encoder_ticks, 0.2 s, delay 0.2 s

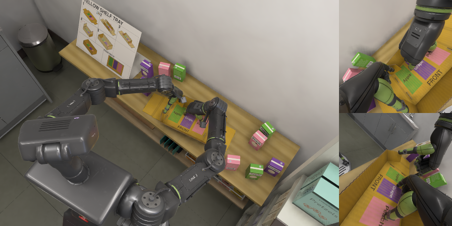R joints 61 20 -67 44 99 -68 -79, 572 -125 816, 1 -1 -100, 2 100 -1, 55, tips 15 0 126, 13 97 126, 6 43 72, -10 41 64, -22 39 57. L joints 71 6 -83 60 58 -71 44, 563 -12 866, -31 7 -95, -93 20 31, 71, tips 15 12 123, 16 -105 124, 6 -43 74, -10 -40 66, -21 -39 59. Torso joints 459. Base. Camera -56 -364 2116, 41 24 -88, 49 -87 -1
2747,2278,1283,2549,3175,1279,1154,55,15,0,126,13,97,126,6,43,72,-10,41,64,-22,39,57,2858,2119,1101,2733,2709,1237,2553,71,15,12,123,16,-105,124,6,-43,74,-10,-40,66,-21,-39,59,459,0,0,2048

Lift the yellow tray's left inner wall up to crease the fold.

2735,2264,1272,2516,3165,1283,1137,58,15,-3,125,15,97,126,6,43,71,-10,40,63,-21,39,57,2850,2299,1116,3034,2629,1135,2808,49,15,-4,122,15,-91,125,6,-43,75,-10,-40,67,-21,-39,59,458,0,0,2048
